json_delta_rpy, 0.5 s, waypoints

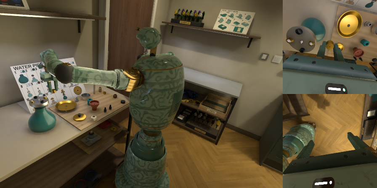R 191 -568 175, 0 0 -100, 0 -100 0, 110. L 535 411 218, 1 -1 -100, -6 -100 1, 25. Base. Camera -384 918 716, 44 -78 -44, -83 -54 13

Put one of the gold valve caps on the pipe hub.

{"left": {"position": {"x": -7.9, "y": 79.2, "z": 39.7}, "rotation": {"roll": 0.4, "pitch": 0.5, "yaw": 21.5}, "grip": 0.00}, "base": {"forward": 0.1, "left": -0.2, "turn_left": 0.0}}
